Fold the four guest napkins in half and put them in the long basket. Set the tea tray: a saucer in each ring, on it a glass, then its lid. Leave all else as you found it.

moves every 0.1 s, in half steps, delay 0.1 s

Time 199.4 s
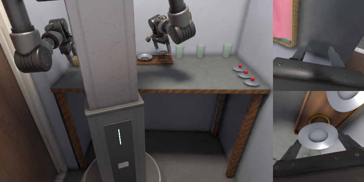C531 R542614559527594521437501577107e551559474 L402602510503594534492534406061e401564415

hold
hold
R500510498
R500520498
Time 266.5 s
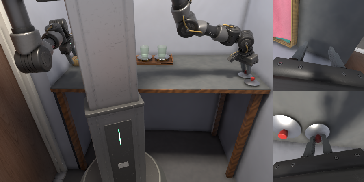C531 R652626489534593515459500591017e559554484 L402603510503594534492534406061e401565415

R500500500500500500493
hold
R500500500500500500493
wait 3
R496488501
R493474504
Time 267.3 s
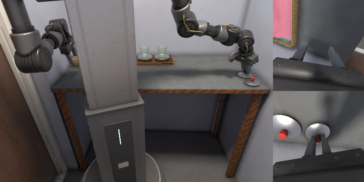C531 R652627489534593515459500591017e559554484 L402603510503594534491534406061e401565415

R483452508
R473438516
R452434526500496498500
R435444538500492498500
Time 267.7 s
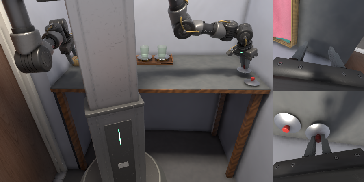C531 R648617491534593515459500591017e554556484 L402603510503594534491534406061e401565415

R418458546500490500500
R412468549500490500500e427518491
R408478550500488502500
R409480552500488500500
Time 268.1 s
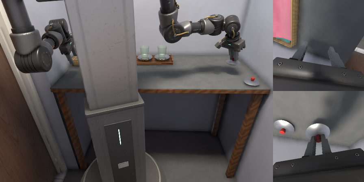C531 R631609501534593518452501588017e537561482 L402603510503594534492534406061e401564415

R410482550500488500500
R410482550500488500500
R410482550500488502500
R410482550500488502500
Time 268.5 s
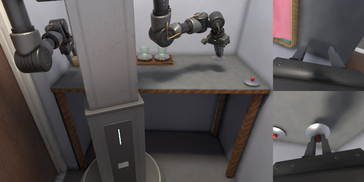C531 R616605509532593519446501584017e528563476 L402603510503594534492534406061e401564415

R411480552500488500500
R411480552502488500500
R412480549502488500500
R411480552502488502500
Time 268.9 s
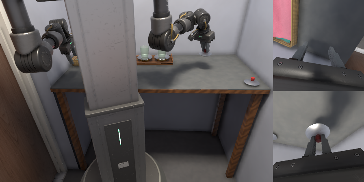C531 R598602519531592522440501580017e527565461 L402603510503594534491534406061e401564415

R411480552500488502500
R411480552500486502500
R411480552500486500500
R411480552500488500500
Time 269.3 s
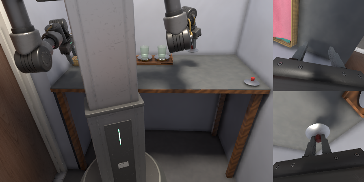C531 R581598529529592525434500575017e543562448 L402603510503594534492534406061e401564415

R410482550500488500500
R408484550500488502500
R406486551500486502500
R406488551500488502500
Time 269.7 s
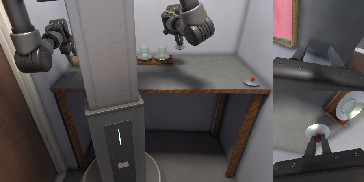C531 R563596538527593527428501570017e565555453 L402603510503594534492534406061e401564415

R406490551500488500500
R408492550500488500500
R408494550500486500500
R408496548500486500500
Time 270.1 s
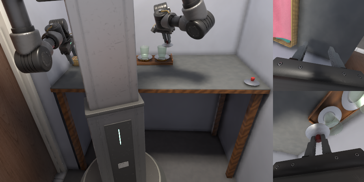C531 R545595547524593529423501563017e570552467 L402603510503594534492534406061e401564415

R408498548500488500500
R408498546500488500500
R409500544500488502500
R417500540502488502500
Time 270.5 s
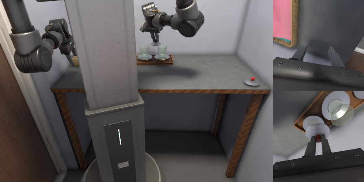C531 R527595555522593530418501557017e563553481 L402603510503594534492534406061e401565415

R427502532502492502500
R438504525500494500500
R453506518500496500500
R466504511500496500500
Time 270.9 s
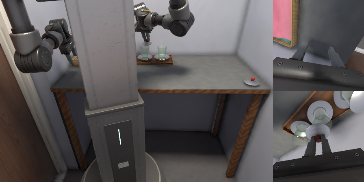C531 R513595561520593532415501553017e554554490 L402603510503594534491534406061e401564415

R483502506
hold
hold
hold
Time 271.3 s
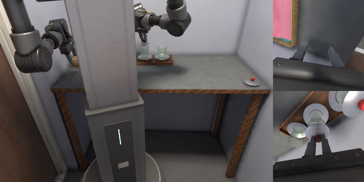C531 R510596563520593532414500551017e551554492 L402603510503594534491534406061e401564415

hold
R500512500
R500522498
R500520498500498502500
hold
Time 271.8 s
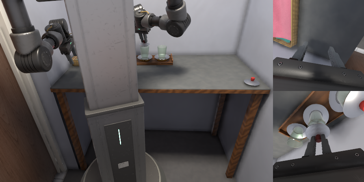C531 R510598562520593532414500551017e550555491 L402603510503594534492534406061e401564415

hold
hold
hold
R500500500
R500504500
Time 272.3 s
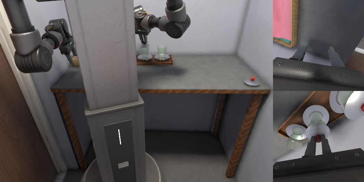C531 R510599562519593533414500551017e549556489 L402603510503594534492534406061e401564415

R500506500
R500508500498500498500
R500506500
R500506500
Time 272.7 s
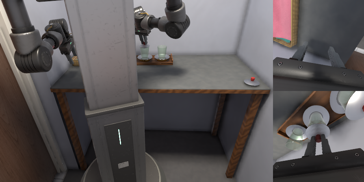C531 R510600562519593532414500551017e549556489 L402603510503594534492534406061e401564415

R500508500
R500508500
R500506500
R500508498
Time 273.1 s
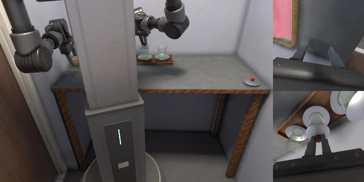C531 R510601563519593532414501551017e548557488 L402603510503594534492534406061e401564415

R502510500
R500500500
hold
hold
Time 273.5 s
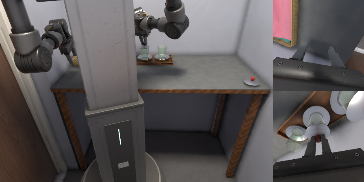C531 R510601562519593532414501551017e548557488 L402603510503594534492534406061e401565415

hold
hold
hold
R500500500500502500519
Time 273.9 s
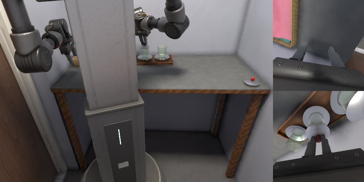C531 R510601563519593532414501551017e548557488 L402603510503594534492534406061e401565415

hold
R502500500
hold
hold
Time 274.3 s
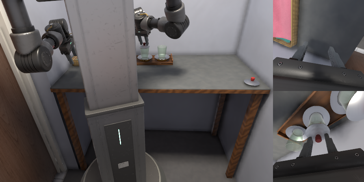C531 R510601563520593532414501551036e548556489 L402603510503594534492534406061e401565415

hold
R497490497
R494478493
R494466491
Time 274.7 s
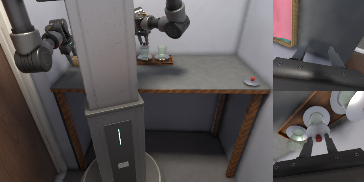C531 R510600562520593532414501551036e548556489 L402603510503594534492534406061e401565415

R497462484
R524468466500504500500
R554478448500508500500
R582492434500510500500
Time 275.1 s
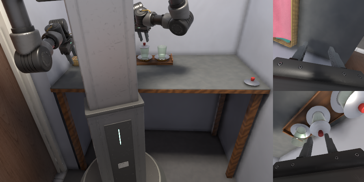C531 R512594558520593532415500553036e554553491 L402603510503594534492534406061e401564415

R591502429500512500500
R597510426500514500500
R595510429500514500500
R596510431500512500500
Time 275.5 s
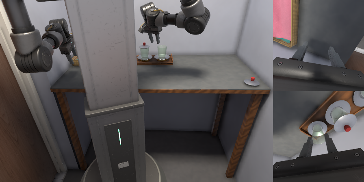C531 R529594544522593530419500559036e570550480 L402603510503594534491534406061e401564415

R595510429500512500500
R595512429500514498500
R595512429500514498503e523486405
R596512433500514498500e494500393
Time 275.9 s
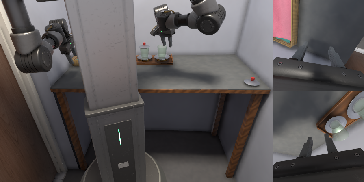C531 R547596531524593528425500566036e580546462 L402603510503594534492534406061e401564415

R596510433500514500500e452520379
R596510433502514500500e401542380
R598510432502514498500e342562401
R595512435499512496500e301570448
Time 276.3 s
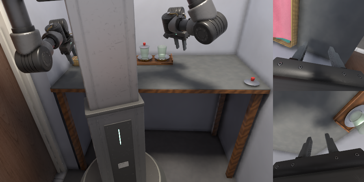C531 R566597518526593527431499572039e571550440 L402603510503594534492534406061e401564415

R591514436499512496500e288566510
R586516435498512498500e304554570
R584518435498512498500e346538611
R584516435498512498500e389520632
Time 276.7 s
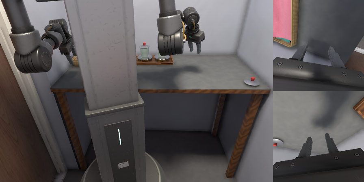C531 R584599505529593525436499577039e533562438 L402603510503594534492534406061e401565415

R582518435498512498500e429510638
R584516433498514500500e467500634
R586516433498514500500e508494623
R590514434500514500500e545490605
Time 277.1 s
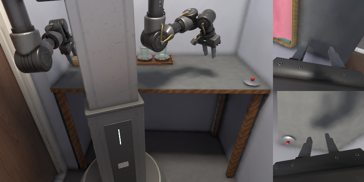C531 R600601492531593522443500582039e518565463 L402603510503594534491534406061e401564415

R595516435500512500500e569486592
R595518435500512500500e585480580
R595520437500512500500e597472571
R596524441500512500500
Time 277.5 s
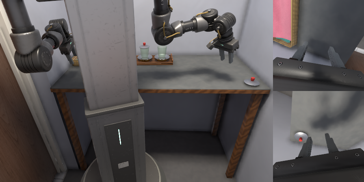C531 R618604479533593519450500587039e530562481 L402603510503594534491534406061e401565415

R597530447500512500500
R596538453500510500500
R589546465500508500500
R574550480
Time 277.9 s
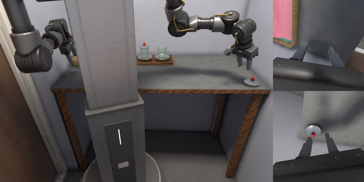C531 R637610468534593517457500590039e551555491 L402603510503594534492534406061e401565415

R554546497500502500500
R532536507
R514522509
hold
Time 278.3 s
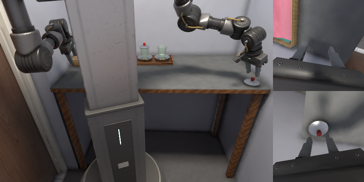C531 R647618466534593516458500591039e564549492 L402603510503594534492534406061e401565415

hold
hold
R503506503
R505514505500500500496
R509524506
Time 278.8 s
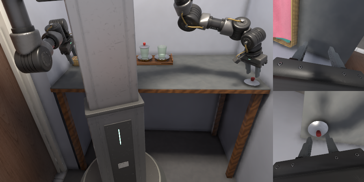C531 R647619466534593516458500591039e564549492 L402603510503594534492534406061e401565415

R509528506500502500500
R511526504
R509522504
R507518505
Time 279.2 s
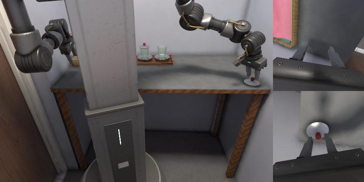C531 R649624468534593516459500591035e567548492 L402603510503594534491534406061e401565415

R505514503e498504490
hold
hold
hold
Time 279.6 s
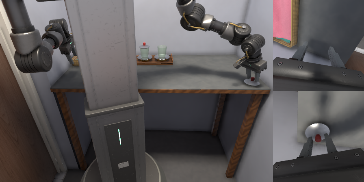C531 R650627468534593516459500591035e567548490 L402603510503594534491534406061e401564415

hold
R500500500500500500493
hold
hold
R500500500500500500493
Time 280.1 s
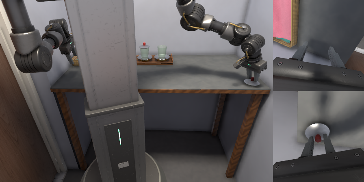C531 R650627468534593516459500591028e567548490 L402603510503594534492534406061e401564415

hold
R500500500500500500493
hold
R500500500500500500493
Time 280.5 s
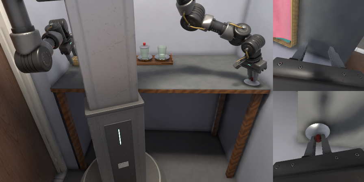C531 R650627468534593516459500591017e567548490 L402603510503594534492534406061e401564415

hold
R500498500500500500493
hold
hold
R498500500
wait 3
R498488502
R493474504
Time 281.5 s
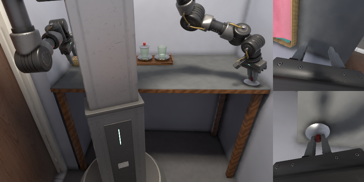C531 R650626468534593516459500591017e567548490 L402603510503594534492534406061e401564415

R484452510498498500500
R469438519
R455434538500494500500
R438444554500492500500
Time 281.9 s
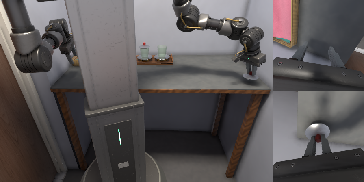C531 R646617471534593515458501591017e562550492 L402603510503594534491534406061e401564415

R428460564500490500500e420522517
R423472570500490500500
R421480572502488500500
R419484572502488502500
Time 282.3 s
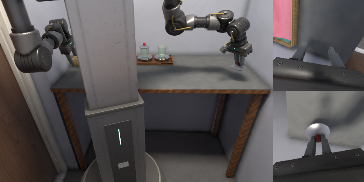C531 R633609483533593517453501588017e547554495 L402603510503594534492534406061e401564415

R421484572500488502500
R421484570500488500500
R421484570500488500500e438516478
R421484570502488500500e447514470
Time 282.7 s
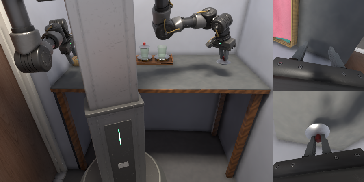C531 R618606496532593520446501584017e532558493 L402603510503594534492534406061e401564415

R423482572500488500500e462522437
R425484571500488502500e481528402
R423482572500488502500e515528376
R423482570502488502500e553520366
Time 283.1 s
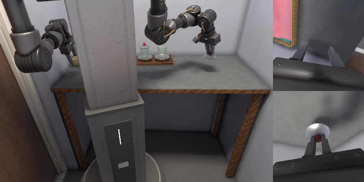C531 R603603511530593522440501580017e524562482 L402603510503594534492534406061e401564415

R421482572502488500500e591508368
R419484572500488502500e616492390
R421484570500488502500e619478426
R421480570500488502500e607472463
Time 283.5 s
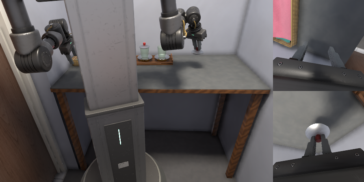C531 R587600524529593524434501575017e538564458 L402603510503594534492534406061e401565415

R419480570500488502500e587474494
R419480572500488502500e567478518
R421482572502488502500e554482542
R421482572502488500500e544482562
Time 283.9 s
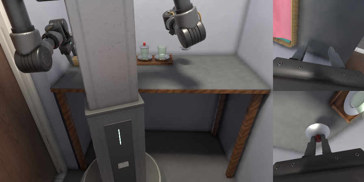C531 R572597537526593526429501570017e557558455 L402603510503594534492534406061e401564415

R419484572500486500500e530484573
R423488570500486500500e510490574
R423494563500488500500
R426496557502488500500
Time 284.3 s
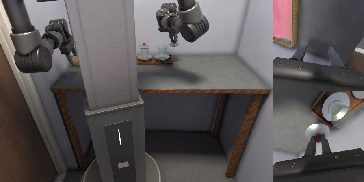C531 R554595552524593529422501563017e564555471 L402603510503594534492534406061e401565415

R433500543500490500500
R441504531500492502500
R455504520
R466504513500496500500
